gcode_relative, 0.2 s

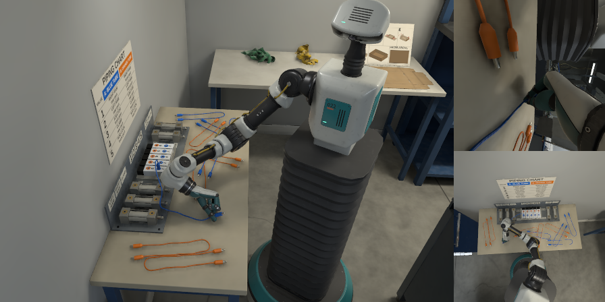R 412 -274 876, 37 60 -71, -85 53 1, 0, tips 8 48 123, 18 45 124, 6 46 63, -10 43 56, -22 42 51. Base. Camera 1119 218 1864, -67 -42 -61, -54 84 2

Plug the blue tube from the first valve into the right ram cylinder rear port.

M100 (thumb) -2.0 -36.6 9.5
M100 (index) -5.3 35.5 11.2
M100 (middle) -0.1 -0.2 6.2
M100 (ring) 0.2 -2.6 5.0
M100 (little) 0.8 -2.0 5.4
